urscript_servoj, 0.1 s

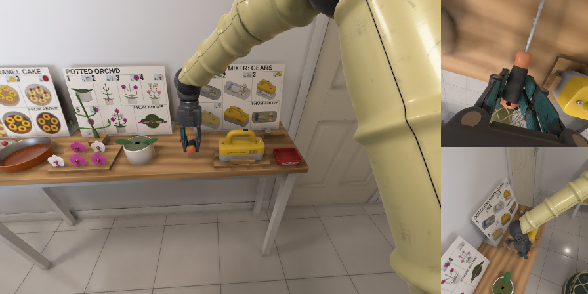R joints 138 -12 37 85 -13 -61 31, 685 209 81, -14 0 -99, 21 -98 -3, 32. Torso joints 502. Camera 136 13 514, 78 12 -61, 16 -99 0
servoj([2.4089, -0.2172, 0.6491, 1.4886, -0.2198, -1.0656, 0.5487])
rq_move(182)
set_torso([0.502])

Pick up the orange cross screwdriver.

servoj([2.3665, -0.2008, 0.6378, 1.3691, -0.0924, -1.2761, 0.6574])
rq_move(255)
